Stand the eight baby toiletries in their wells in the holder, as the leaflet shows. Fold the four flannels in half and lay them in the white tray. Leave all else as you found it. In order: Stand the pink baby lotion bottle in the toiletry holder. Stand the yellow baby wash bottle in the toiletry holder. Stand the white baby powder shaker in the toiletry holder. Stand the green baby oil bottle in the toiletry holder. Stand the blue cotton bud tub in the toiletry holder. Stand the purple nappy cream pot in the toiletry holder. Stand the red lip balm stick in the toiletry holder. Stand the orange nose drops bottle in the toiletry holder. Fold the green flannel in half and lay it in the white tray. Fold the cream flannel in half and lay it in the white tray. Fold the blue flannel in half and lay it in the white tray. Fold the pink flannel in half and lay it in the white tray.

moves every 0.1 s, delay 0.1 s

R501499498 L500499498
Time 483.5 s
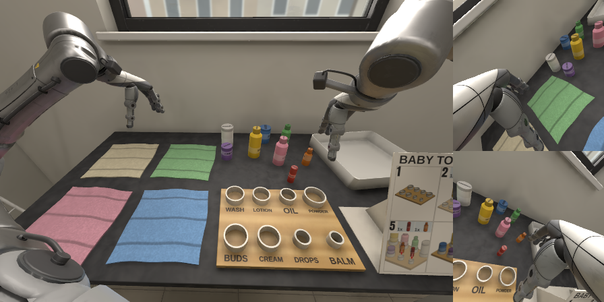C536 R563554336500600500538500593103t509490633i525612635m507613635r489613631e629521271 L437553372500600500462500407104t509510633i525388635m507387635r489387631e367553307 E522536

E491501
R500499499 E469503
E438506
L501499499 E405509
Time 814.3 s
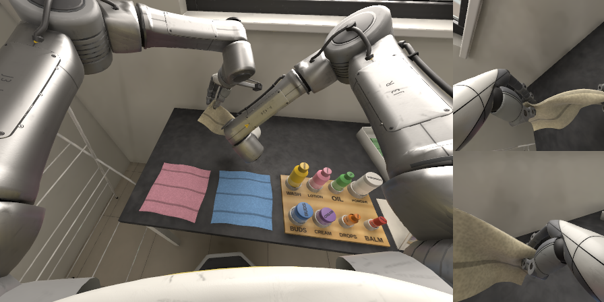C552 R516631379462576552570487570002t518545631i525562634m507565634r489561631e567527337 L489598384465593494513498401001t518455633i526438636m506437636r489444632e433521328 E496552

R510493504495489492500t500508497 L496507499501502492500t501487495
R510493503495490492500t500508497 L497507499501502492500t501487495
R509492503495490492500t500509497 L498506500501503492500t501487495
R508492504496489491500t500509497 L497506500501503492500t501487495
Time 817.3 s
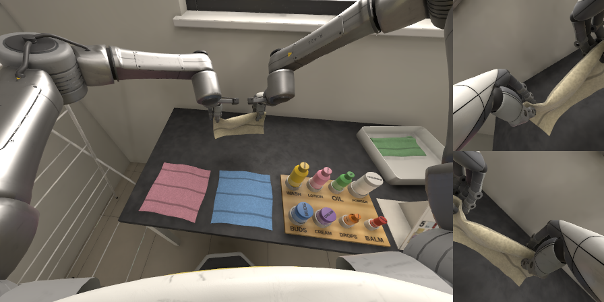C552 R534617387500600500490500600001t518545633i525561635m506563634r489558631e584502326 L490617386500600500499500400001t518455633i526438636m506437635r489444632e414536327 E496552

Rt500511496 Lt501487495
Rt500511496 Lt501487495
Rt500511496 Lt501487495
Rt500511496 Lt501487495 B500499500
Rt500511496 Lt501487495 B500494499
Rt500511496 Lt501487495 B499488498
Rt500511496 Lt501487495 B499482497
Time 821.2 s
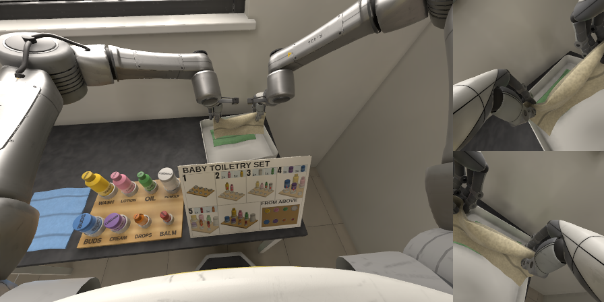C552 R533617387500600500490500600001t518545633i525561635m506564634r489558631e583502326 L490617385500600500500500400001t518455633i526438636m506438635r489444632e413536327 E496552

Rt500511496 Lt501487495
Rt500511496 Lt501487495
Rt500511496 Lt501487495
Rt500511496 Lt501487495
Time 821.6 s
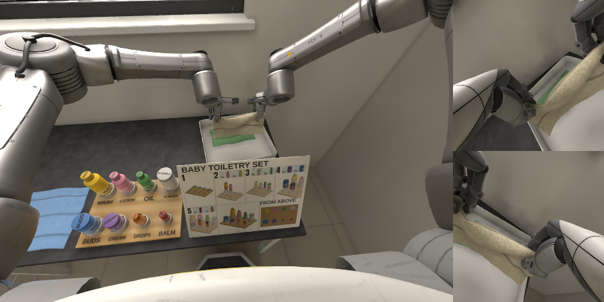C552 R534617387500600500490500600001t518545633i525561635m506564634r489558631e584502326 L490617386500600500499500400001t518455633i526438636m506438635r489444632e414536327 E496552

Rt500511496 Lt501487495
Rt500511496 Lt501487495
Rt500511496 Lt501487495
Rt500511496 Lt501487495
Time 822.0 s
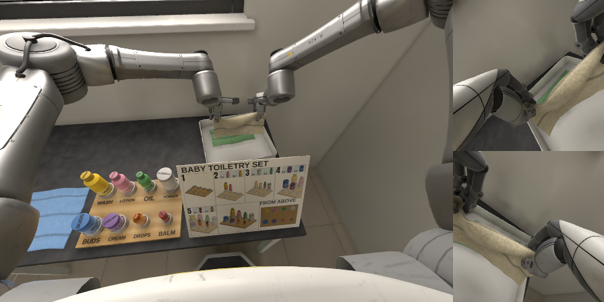C552 R534617387500600500490500600001t518545633i525561635m506564634r489558631e584502326 L490617386500600500499500400001t518455633i526438636m506438635r489444632e414536327 E496552

Rt500511496 Lt501487495
R499500499t500511496 L499500499t501487495
R499502501t500511496e502508503 L499502500t501487495
R498505503500499500500t500511496e504514505 L498505502500499500500t501487495
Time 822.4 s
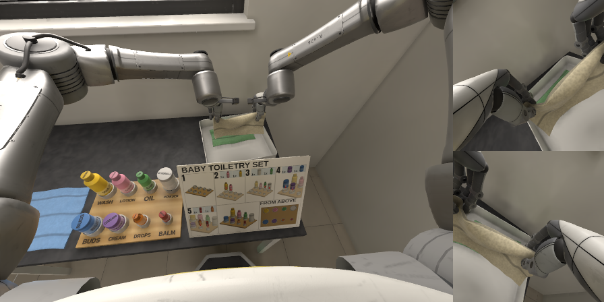C552 R533617388500600500490500599001t518545633i525561635m506564634r489558631e584504326 L490617386500600500500500400001t518455633i526438636m506438635r489444632e414536327 E496552

R498509507500498500500t500511496e505521507 L498509504500498500500t501487495
R498512510500497500500t500511496e506526508 L498512506500497500500t501487495
R497514511501497500500t500511496e504527508 L497515507501497500500t501487495
R496516512501497501500t500511496 L496516507501497500500t501487495
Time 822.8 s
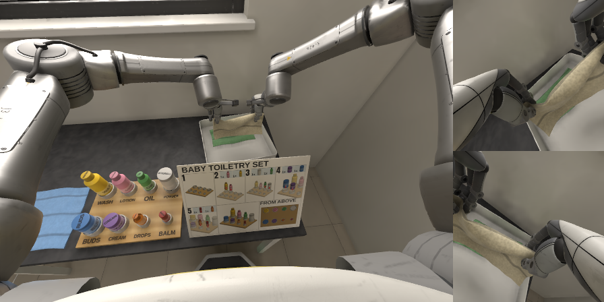C552 R532624393501600499486501599001t518545633i525561635m506564634r489558631e586512329 L489624389500600500504500400001t518455633i526438636m506438635r489444632e416540327 E496552

R495517512501497501500t500511496 L496516507500497500500t501487495
R495516513501497500500t500511496 L496516508500497500500t501487495
R495516513501497500500t500511496 L496517508501497500500t501487495
R496516513501497501500t500511496 L496517508501497500500t501487495
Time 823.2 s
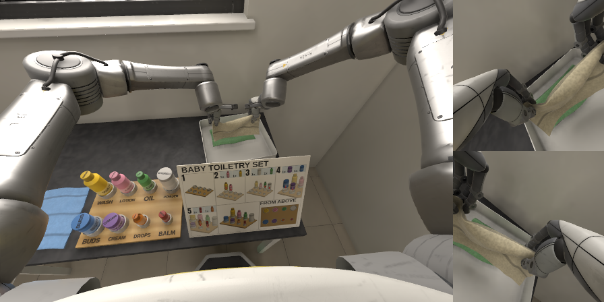C552 R530631399500600500481500598001t518545633i525561635m506564634r489558631e584520332 L487631393500600500509500400001t518455633i526438636m506438635r489444632e419545328 E496552

R496516512500497501500t500511496 L496516508501497500500t501487495
R496517512500497500500t500511496 L496517507501497500500t501487495
R496517511501498500500t500511496 L497517507t501487495
R497517509t500511496 L497516507500499500500t501487495
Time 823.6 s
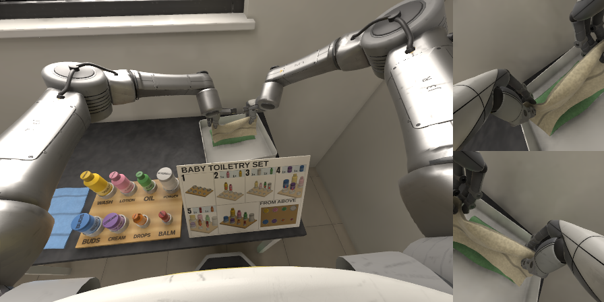C552 R529639405500600499477501597001t518545633i525561635m506564634r489558631e580528334 L486639397500600500512500401001t518455633i526438636m506438635r489444632e421551328 E496552

R497514506501499500500t500511496 L497514506t501487495
R498511504t500511496 L498512504501499500500t501487495
R499508502t500511496 L499507502t501487495
R499503501t500511496 L499504500t501487495
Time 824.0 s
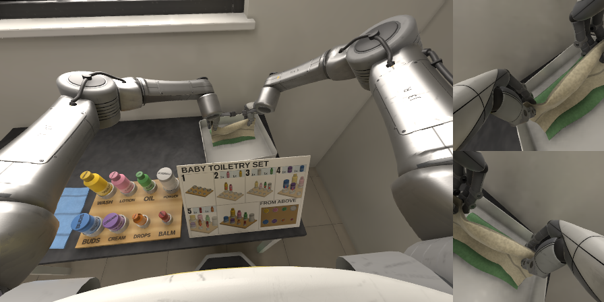C552 R528644407500600500477500597001t518545633i525561635m506564634r489558631e578534336 L486644399500600500513500401001t518455633i526438636m506438635r489444632e424555328 E496552

R499501499t500511496 Lt501487495
Rt500511496 Lt501487495
Rt500511496 Lt501487495
Rt500511496 Lt501487495
Rt500511496 Lt501487495
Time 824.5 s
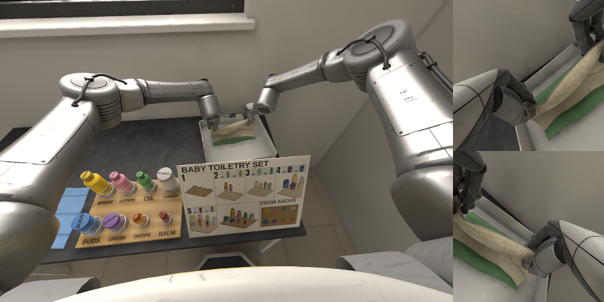C552 R528644408500600500477500597001t518545633i525561635m506564634r489558631e578535336 L485644399500600500513500401001t518455633i526438636m506438635r489444632e424555328 E496552

Rt500511496 Lt501487495
R499498497t500511496 Lt501487495
Rt500511496 Lt501487495
Rt500511496 Lt501487495
Rt500511496 Lt501487495
Rt500511496 L500499499t501487495
Rt500511496 Lt501487495
R500498497t500511496 L500498498t501487495
R500496496t500511496 L500496498t501487495
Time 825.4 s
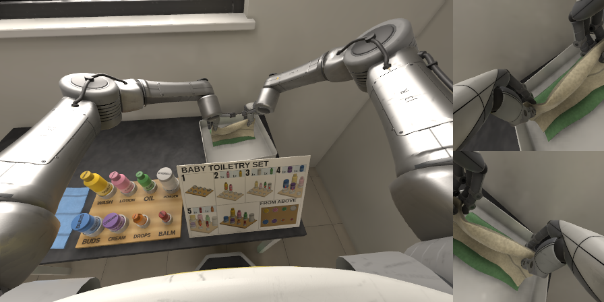C552 R528644407500600500477500597001t518545633i525561635m506564634r489558631e578535336 L486644399500600500513500401001t518455633i526438636m506438635r489444632e424555328 E496552

R501494496t500511496 L500494498t501487495
R501492495t500511496 L500492497t501487495
R501492493t500511496 L501492494t501487495
R501494492t500511496 L502494492t501487495
